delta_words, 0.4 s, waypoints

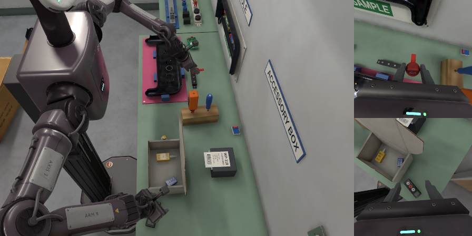R -64 1004 291, 27 90 34, 65 9 -75, 66. L 104 1006 999, 55 82 14, 24 0 -97, 39. Base. Camera 1189, 0 83 56, 100 0 0

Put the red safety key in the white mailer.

R left 4 down 1 near 6 tipaway 0 L left 4 up 4 near 6 tipaway 0 close 4 B420432500
